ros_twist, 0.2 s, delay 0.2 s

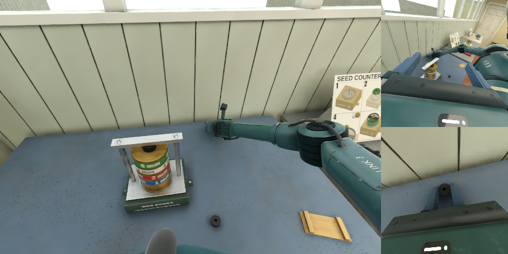R 731 -208 20, 81 0 -58, 0 -100 -1, 29. L 239 271 491, 50 -85 -16, -86 -50 -3, 110. Base. Head -8 40. Camera 114 -12 546, 76 -11 -64, -14 -99 0

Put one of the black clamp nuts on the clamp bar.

right_twist: {linear: {x: -0.043, y: -0.052, z: 0.094}, angular: {x: 0.00, y: 0.00, z: 0.00}}
right_gripper: {position: 0.015}
left_twist: {linear: {x: 0.000, y: 0.000, z: 0.000}, angular: {x: 0.00, y: 0.00, z: 0.00}}
left_gripper: {position: 0.110}
cmd_vel: {linear: {x: 0.000, y: 0.000}, angular: {z: 0.00}}
head: {pan: 0.00, tilt: 0.00}
